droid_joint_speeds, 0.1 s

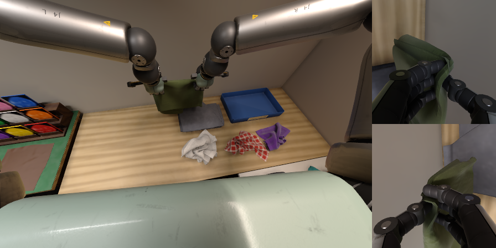R joints 119 29 -119 115 -60 -19 -12, 615 -115 1070, 60 5 -80, -80 -7 -60, 3, tips 0 -11 143, 23 -5 142, 0 10 147, -23 3 145. L joints 119 20 -117 115 -69 -18 7, 596 92 1073, 60 5 -80, 80 5 60, 3, tips 0 18 144, 23 5 144, 0 -3 146, -23 1 144. Torso joints 772. Base. Head -5 58. Camera 125 -7 1484, 52 -5 -85, -9 -100 0

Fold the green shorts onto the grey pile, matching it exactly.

[-0.04, 0.24, -0.06, -0.09, 0.16, -0.06, -0.32, 1.00, 0.000, 0.000, 0.000, 0.000, 0.000, 0.000, 0.000, 0.000, 0.000, 0.000, 0.000, 0.000, -0.09, -0.26, 0.04, -0.34, 0.02, 0.00, -0.05, 1.00, 0.000, 0.000, 0.000, 0.000, 0.000, 0.000, 0.000, 0.000, 0.000, 0.000, 0.000, 0.000, 0.000, 0.000, 0.000, 0.00, 0.00, 0.00]
